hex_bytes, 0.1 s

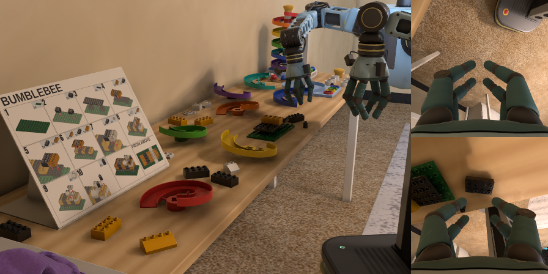R 338 411 1754, 16 98 -15, 68 0 74, 41, tips 19 -29 131, 19 28 131, -19 29 131, -19 -28 131. L 382 302 1166, 1 100 0, 94 -1 33, 13, tips 18 15 131, 19 -14 131, -19 -14 131, -19 14 131. Base. Camera 492, 0 30 95, 100 0 0

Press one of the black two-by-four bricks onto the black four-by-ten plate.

8157FA85281D81E860A08800800800800800800800800800800800800800800800800800800E1F800800800800800800800800800800800800800800800
